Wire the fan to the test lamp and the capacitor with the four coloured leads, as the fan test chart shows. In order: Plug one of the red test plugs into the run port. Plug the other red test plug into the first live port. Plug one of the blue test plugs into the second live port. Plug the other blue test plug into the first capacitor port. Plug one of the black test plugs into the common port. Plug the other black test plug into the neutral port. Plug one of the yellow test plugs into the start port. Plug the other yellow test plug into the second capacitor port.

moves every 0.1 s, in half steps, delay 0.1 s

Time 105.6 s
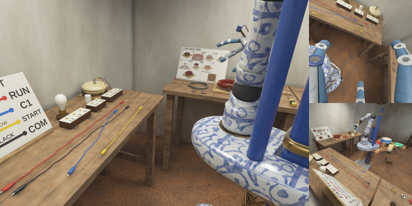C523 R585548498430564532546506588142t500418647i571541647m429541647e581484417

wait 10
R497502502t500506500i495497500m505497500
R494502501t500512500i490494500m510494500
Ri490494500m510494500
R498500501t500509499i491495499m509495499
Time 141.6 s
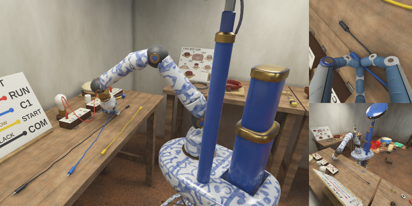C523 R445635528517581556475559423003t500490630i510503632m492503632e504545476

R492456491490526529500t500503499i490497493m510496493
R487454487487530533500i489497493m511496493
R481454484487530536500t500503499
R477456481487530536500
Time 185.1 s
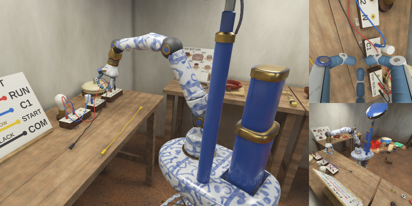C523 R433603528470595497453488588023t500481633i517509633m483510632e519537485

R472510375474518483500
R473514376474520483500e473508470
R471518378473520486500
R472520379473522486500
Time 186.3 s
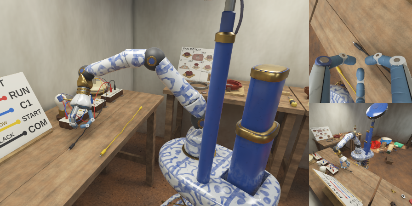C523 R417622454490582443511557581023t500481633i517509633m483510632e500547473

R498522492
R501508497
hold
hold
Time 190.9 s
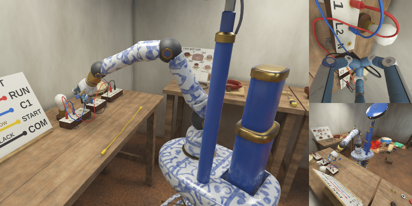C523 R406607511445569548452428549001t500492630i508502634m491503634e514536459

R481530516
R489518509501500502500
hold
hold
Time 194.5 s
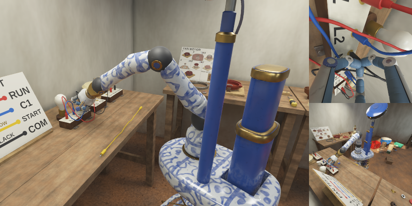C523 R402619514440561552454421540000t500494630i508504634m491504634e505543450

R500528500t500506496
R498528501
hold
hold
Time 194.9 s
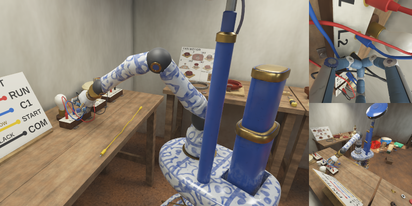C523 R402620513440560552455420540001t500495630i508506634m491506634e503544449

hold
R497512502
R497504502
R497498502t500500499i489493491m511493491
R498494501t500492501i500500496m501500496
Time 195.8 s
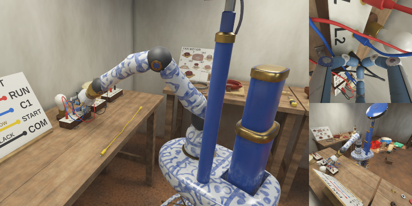C523 R402619514440561552454421540014t500484632i513507632m487507632e504543450

R511486491t500499500m499501500
R515478486
R523470484503494493500t500501500
R531466486504486484500
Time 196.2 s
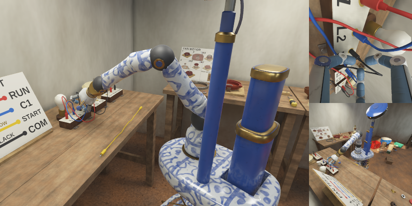C523 R404616512440561552454421540023t500480633i517510633m483510632e508541449

R541464494506476471500
R550464498510466462500
R557466501511462456500
R564472506510462454500
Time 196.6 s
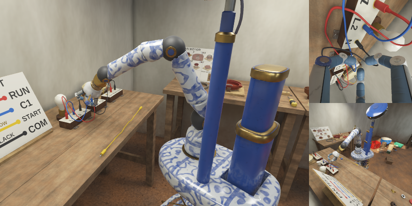C523 R413609510445569546434430526023t500481633i517510633m483510632e519533460

R569480514510462454500
R574484519510462454500
R576490522510462454500
R579494527510462454500
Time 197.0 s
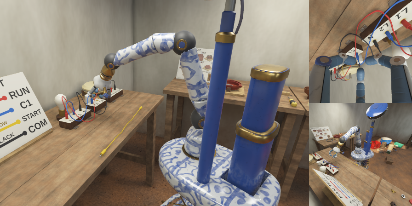C523 R428604512458582539411455498023t500481633i517510633m483510632e529529466

R581498531510464454500
R580504532510464454500
R580510532510464454500
R579516534510464454500
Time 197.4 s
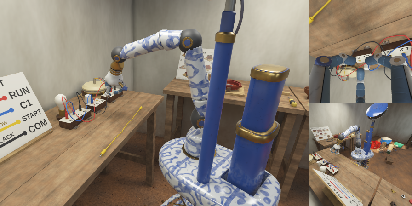C523 R446604518476590537406488468023t500481633i517510633m483510632e535527467

R574520535511462456500
R572526534511462456500
R566530533512464453500
R561534531512464453500
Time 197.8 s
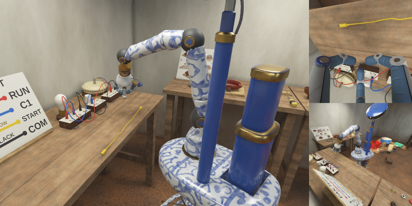C523 R463608526495591541420521443023t500481633i517510633m483510632e537527468

R551540528513464455500
R545544524512464458500
R532544518511466461500
R523542514509472464500
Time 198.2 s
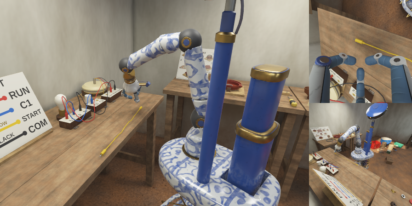C523 R476617532512586550451549428023t500481633i517510633m483510632e534528470

R515542510506480475500
R509538507504488488500
R504520502502496496500
hold
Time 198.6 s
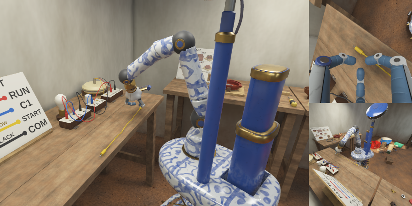C523 R480626535520580557474560425023t500481633i517510633m483510632e529530471

R500500500
hold
R501502502
R505514509500498500500
R509528518498494501500
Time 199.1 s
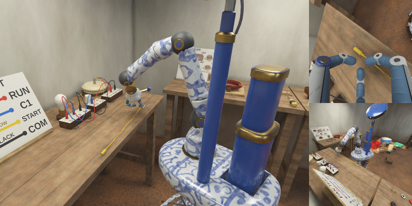C523 R480627535520580557474560425023t500481633i517510633m483510632e528530472

R508536525498494501500e485506506
R509536527500494500500
R506528517
R504518507t500503500i497498500m502499500
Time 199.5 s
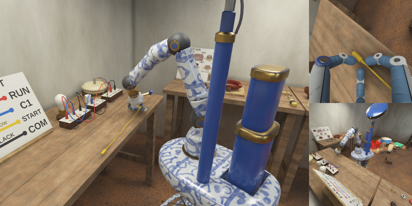C523 R482635541517580557477560423023t500481633i517510633m483510632e525531473

R501510502t500505500i496497500m504498500
Ri495497500
R501504502t500504500i495498500m504499501
R503506501t500504500i495498500m504499501
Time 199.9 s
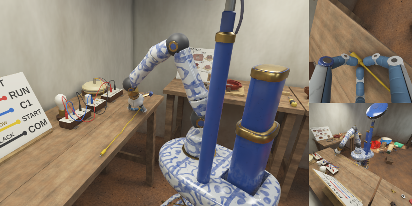C523 R482636541517580558477560423014t500485633i513507633m486507632e524532474

Rt500504500i495498500m504499501
R501506502t500499500i495498500m505499500
Rt500499500i495497500m505498500
Ri499500499m505498499
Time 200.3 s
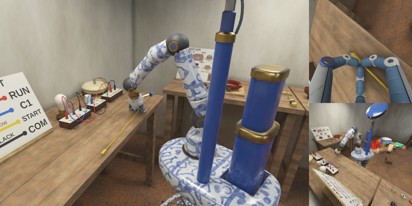C523 R482636541517580558477560423007t500487632i509505633m490505633e524532474

Rt500501499i497499497m503500498
Rt500504498i494498496m506499496
R503502501t500505498i493497496
R501488502498502501500t500505498i492497495m507498495
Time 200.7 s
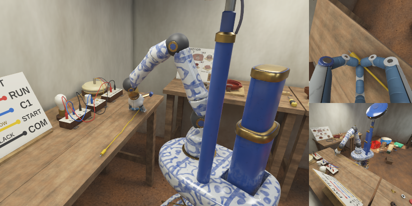C523 R482637541517580558477560423006t500487631i508504633m490504633e523532474

R498470504496506505500i492496494
R494456506492514514500t500503499i491496494m509497494
R489450509489522525500t500503499i490496493m510497493
R483446515485528533500m511496493
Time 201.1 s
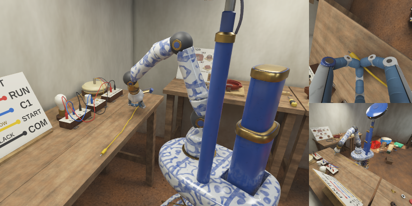C523 R481630542515584553467554423002t500491630i508503633m490503633e527531474

R479444520481530535500t500503499i489495492
R473448525482532536500
R468452528482532536500i488495492m512496492
R462456530482532536500t500504498i487495491
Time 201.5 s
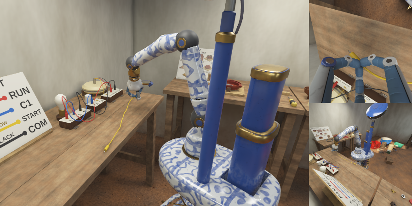C523 R475618546501592539437531429002t500492630i508502633m491502633e533529475

R458460532483532538500t500505497i486494489m514495490
R456464536483532538500t500506496i485493488m515494488
R454468537481532539500t500507496i484493487m516494488
R450474537480532537500
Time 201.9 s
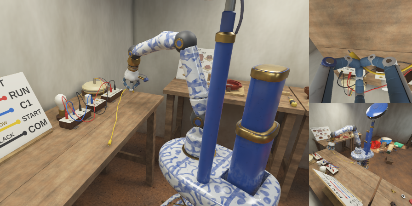C523 R465609553483594528417502445001t500492630i508502633m491502633e533530480

R448476538482532536500
R448482538483530538500
R448488538483532538500
R447494536483532538500
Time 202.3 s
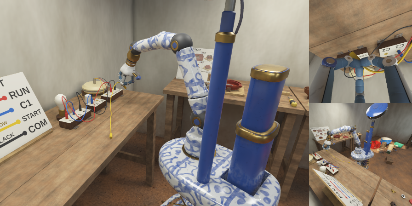C523 R453604562463590521410470468001t500492630i508502634m491502634e530533487

R446500535483532538500
R448504534483532538500
R450510533483532538500
R450516530483532538500
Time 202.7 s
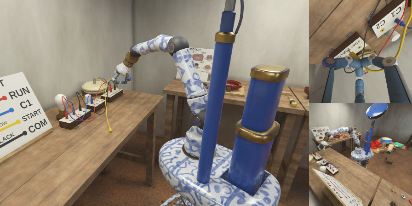C523 R441604570444580521418443496001t500492630i508502634m491502634e527537494

R453522526483530538500
R458528520486526532500
R464530517489522525500
R468530512495512515500
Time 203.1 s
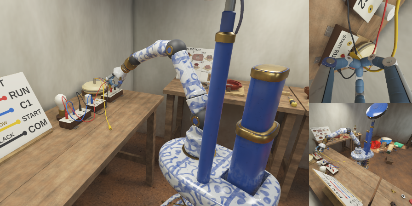C523 R431608575430567526436426520001t500492630i508502634m491502634e526541500

R476530510499504505500
R486518504t500505497i485494489m514495489
Rt500504498i487495491m512496491
hold
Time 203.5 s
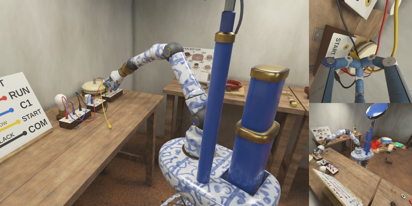C523 R426613578428564528440423524001t500492630i508502634m491502634e524545505

hold
hold
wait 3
R504504495499500503500
R507508491
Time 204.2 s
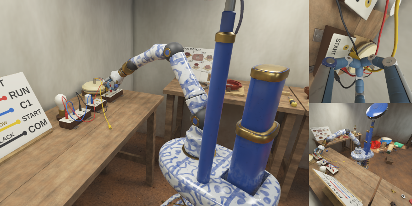C523 R426613577428564528441423523001t500492630i508502634m491502634e524545504

R506508494499500503500
R500508500498500501500
R499508505
R494506506
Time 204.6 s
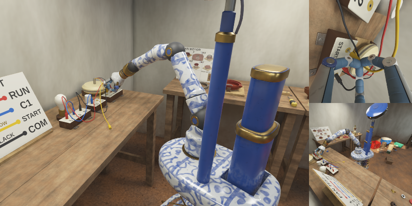C523 R427615577427563527442422524001t500492630i508502634m491502634e526545505

R495506508
R495506508
R498506504
R500508500
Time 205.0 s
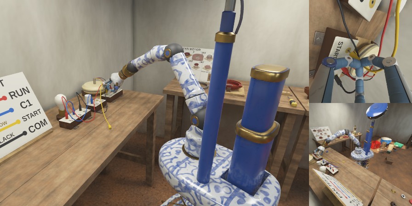C523 R426616578427563527442423524001t500492630i508502634m491502634e524546507

R502508499
R501508497i486494490m513495490
Rt500505497i485493489m514494489
Rt500506496i484493487m516494488
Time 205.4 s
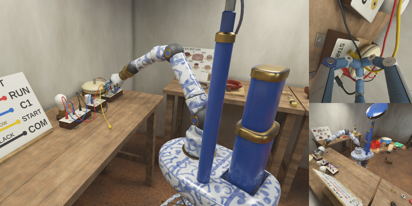C523 R426618577427563527442422524001t500492630i508503634m491503634e525547507

Rt500507495i483492486m516493487
hold
hold
R500508500
R502516499
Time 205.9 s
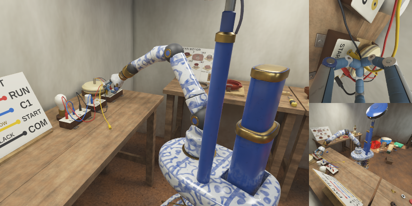C523 R426618577427563527442422524001t500493630i508503634m491503634e525547507

R502520499
R500522500
R498524501t500506496e494508506
R500526500
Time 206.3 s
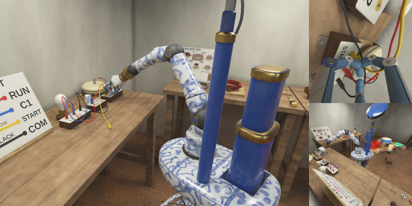C523 R426620577427563528442422524001t500494630i508504634m491503634e525547509

R497526499
hold
hold
R497514499
R498504501i483490487
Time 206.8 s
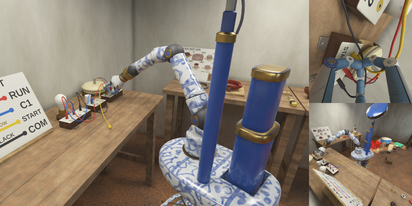C523 R427620577427562528442422524001t500495630i508505634m491505633e525547508

R498498501t500500498i489493491m511494491
R498494501t500493501i500500496m501501496
R498494501t500488503i508505499m494505499
R500494500t500489503i509507499m492507499
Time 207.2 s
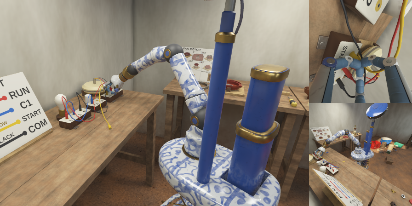C523 R426620578428563527441423524001t500492630i508503633m491503633e524547508

R503492498t500491502i509507501m492507501
R505492497t500496501i504503501m496503501
R511484496t500499500
R519476493
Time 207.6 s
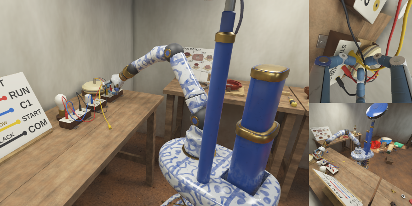C523 R427618577427563527442423524023t500480633i517510632m483510632e525546507

R524468486494504494500
R525462476486508488500
R527458460478514478500
R530458445468520470500
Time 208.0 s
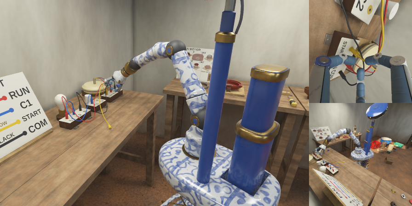C523 R432612574431567526439426530023t500481632i517510633m483510633e526541500

R527464428463522466500
R523472418464524463500
R519478407463524462500
R516486397464524463500
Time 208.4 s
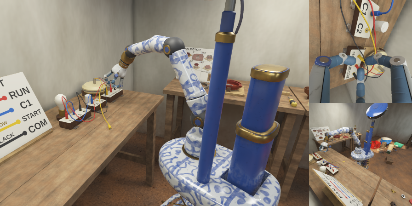C523 R438604559452586515432452556023t500481632i517510633m483510633e521537489

R512496392462524464500
R509504390462522464500
R506514389462522464500
R504522390462522464500
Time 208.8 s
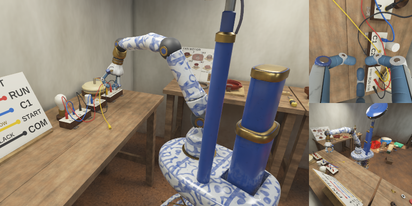C523 R441603535477597496436488576023t500481632i517510633m483510633e517538483

R503530396461522465500
R503536403460522464500
R501544413462522464500
R499552424463522466500
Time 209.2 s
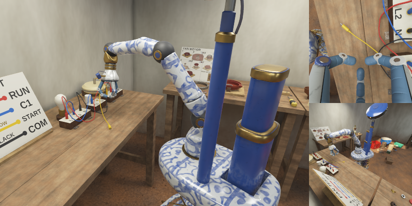C523 R443609512499596471452525584023t500481632i517510633m483510633e509543483

R499556440464522468500
R500554461467518473500
R502548476478512483500
R501540486488508491500
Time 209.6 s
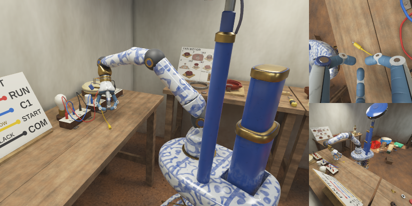C523 R443621498514583446474555579023t500481632i517510633m483510633e500552486

R502524492
hold
R500500500
hold
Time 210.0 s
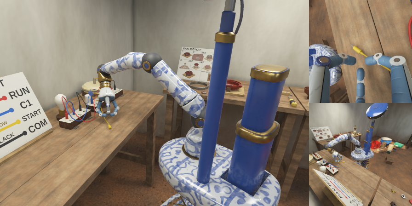C523 R444626495516580441479561577023t500481632i517510633m483510633e498554488

R499502498500498500500
R502514487500494500500e490504487
R503526475502490499500e489504481
R505536469502490499500e492502484
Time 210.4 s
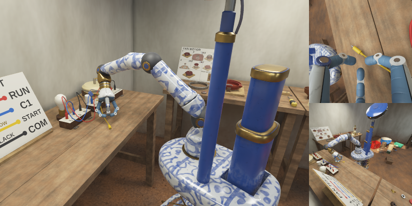C523 R444628494517579442478561576023t500481632i517510633m483510633e497555487

R508538470500490500500
R506530478
R503518489t500503500i498498500m502498500
R502508499t500505500i496497500m504497500
